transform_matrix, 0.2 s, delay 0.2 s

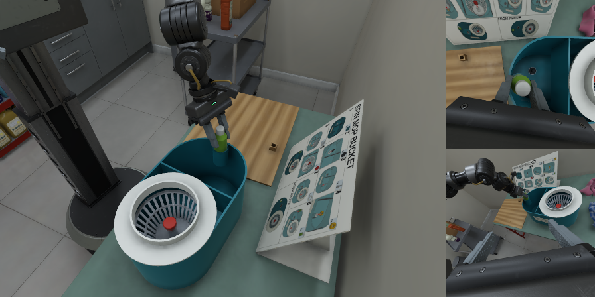R 442 -199 461, 47 69 -55, 66 -69 -30, 110. L 705 108 215, 38 -5 -92, -13 -99 0, 34. Base. Camera 991 -286 705, -39 55 -74, 82 58 0
right matrix: 0.585 0.664 0.466 0.442 0.228 -0.686 0.691 -0.199 0.778 -0.298 -0.553 0.461; gripper: 0.110
left matrix: 0.915 -0.130 0.381 0.705 -0.120 -0.992 -0.049 0.108 0.384 -0.001 -0.923 0.215; gripper: 0.034
base: 0.000 0.000 0.000

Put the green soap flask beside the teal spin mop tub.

left matrix: 0.915 -0.130 0.382 0.704 -0.120 -0.992 -0.049 0.109 0.385 -0.001 -0.923 0.201; gripper: 0.024
